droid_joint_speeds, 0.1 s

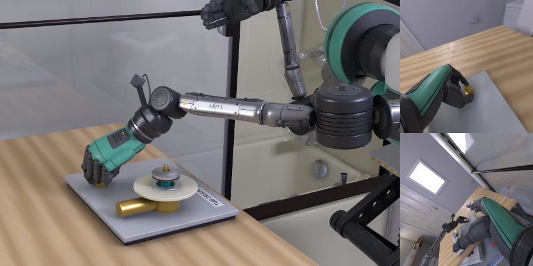R joints 14 33 71 137 -84 93 -101, 344 -364 326, 50 86 -13, 85 -51 -11, 96, tips 15 -12 123, 21 106 124, 4 106 125, -13 107 122, -28 104 102. L joints 97 -6 -93 45 59 -50 81, 704 -149 38, 7 -41 -91, -99 -17 0, 11, tips 15 -28 124, 15 -64 125, 7 -44 69, -10 -40 61, -21 -40 55. Torso joints 176. Camera 968 1064 588, -34 -87 -34, -94 35 4

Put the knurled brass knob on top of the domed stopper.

[0.00, 0.00, 0.00, 0.00, 0.00, 0.00, 0.00, 0.00, 0.000, 0.000, 0.000, 0.000, 0.000, 0.000, 0.000, 0.000, 0.000, 0.000, 0.000, 0.000, 0.000, 0.000, 0.000, 0.00, 0.00, 0.00, 0.00, 0.00, 0.00, 0.00, 1.00, 0.000, 0.000, 0.000, 0.000, 0.000, 0.000, 0.000, 0.000, 0.000, 0.000, 0.000, 0.000, 0.000, 0.000, 0.000, 0.000]
